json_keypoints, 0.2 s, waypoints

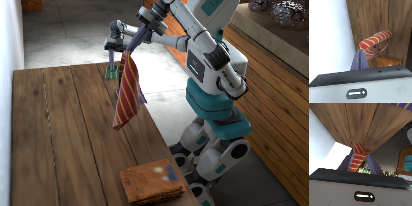R 506 -110 1047, 14 82 -56, -97 -1 -26, 56. L 514 128 1265, 62 0 -79, -79 0 -62, 2. Base. Camera 864 1447 1864, -29 -80 -53, -95 30 6
{"right": {"points": [489.6, -208.7, 1113.7, 542.9, -109.9, 1056.7, 469.3, -110.9, 1037.1]}, "left": {"points": [439.3, 128.6, 1359.4, 504.9, 128.3, 1258.3, 522.3, 128.3, 1271.9]}, "base": [0.0, 0.0, 0.000]}

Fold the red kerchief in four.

{"right": {"points": [488.2, -201.9, 1112.6, 541.5, -103.1, 1055.6, 468.0, -104.0, 1036.0]}, "left": {"points": [439.4, 136.0, 1359.3, 504.1, 129.0, 1257.8, 522.3, 127.2, 1272.2]}, "base": [-0.4, 0.0, 0.000]}
